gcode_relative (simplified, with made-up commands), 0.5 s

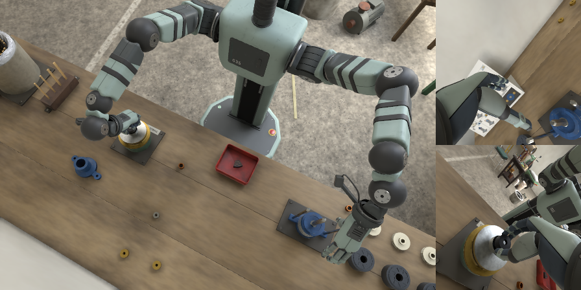R 520 -241 116, 0 0 -100, -100 8 0, 26, tips 13 20 105, 20 58 105, 5 58 105, -9 34 55. L 566 450 243, -1 1 -100, -100 0 1, 81, tips 13 10 103, 18 -89 104, 3 -89 105, -11 -90 102. Base. Camera 765 198 994, -35 -16 -92, -47 88 3

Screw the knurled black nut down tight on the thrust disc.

T1 G91 G1 X0.4 Y-0.2 Z0.8 A0.3 B-0.2 C-49.4 S6.2
T1 M100 (thumb) 5.3 38.9 -21.6
T1 M100 (index) -2.5 -20.0 -8.5
T1 M100 (middle) -0.4 -18.9 -9.6
T1 M100 (ring) 0.0 -0.2 -3.2
T2 G91 G1 X0.1 Y-0.9 Z0.3
